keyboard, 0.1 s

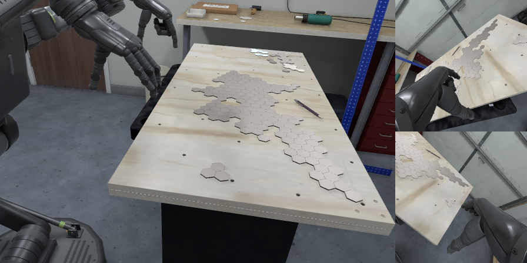R -131 228 534, 0 100 0, 100 0 0, 96, tips 15 -12 123, 21 106 124, 4 106 125, -13 107 122, -28 104 102. L -106 238 888, 0 100 0, -100 0 0, 63, tips 15 7 124, 15 -99 125, 6 -44 75, -10 -40 66, -21 -39 60. Camera 1308, 3 52 85, 100 -5 0

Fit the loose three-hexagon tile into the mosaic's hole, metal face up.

R> s5 L> d10 f7 s17 e1 x16 thumb 0 -3 -1 index -1 4 -5
